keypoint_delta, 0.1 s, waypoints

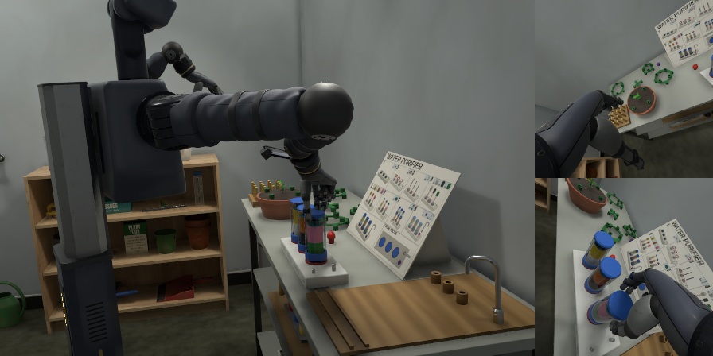R 106 334 1174, 0 100 -1, 49 1 87, 58, tips 14 10 124, 24 83 125, 6 83 125, -10 42 61, -21 39 55. L -211 74 1644, 0 100 0, -94 0 -35, 96, tips 15 12 123, 21 -106 124, 4 -106 125, -13 -107 122, -28 -104 102. Base. Camera 502, -1 20 98, 100 5 0

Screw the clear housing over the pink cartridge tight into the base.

R500500500543501495461501507t500501500i500499500m500500500r500499505l500500504 L500501501500500498499500499 B500500500
